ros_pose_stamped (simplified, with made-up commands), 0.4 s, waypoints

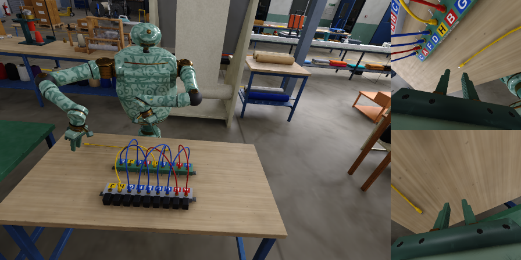R 391 -401 127, 0 -25 -97, 90 -43 11, 28. L 355 22 155, 18 35 -92, -90 -31 -29, 28. Base. Camera 1362 -62 870, -79 25 -56, 25 96 9
right_pose: {position: {x: 0.3912, y: -0.4014, z: 0.1271}, orientation: {x: 0.842, y: 0.524, z: -0.066, w: 0.107}}
right_gripper: {position: 0.0281}
left_pose: {position: {x: 0.3547, y: 0.0218, z: 0.1548}, orientation: {x: -0.810, y: 0.551, z: 0.024, w: 0.197}}
left_gripper: {position: 0.0281}
base: {forward: 0.0000, left: 0.0000, turn_left: 0.000}

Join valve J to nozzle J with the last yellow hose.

right_pose: {position: {x: 0.2557, y: -0.4054, z: 0.0812}, orientation: {x: 0.782, y: 0.552, z: -0.218, w: 0.189}}
left_pose: {position: {x: 0.3440, y: 0.0646, z: 0.1061}, orientation: {x: -0.685, y: 0.654, z: 0.180, w: 0.266}}
base: {forward: 0.0000, left: -0.0001, turn_left: 0.000}
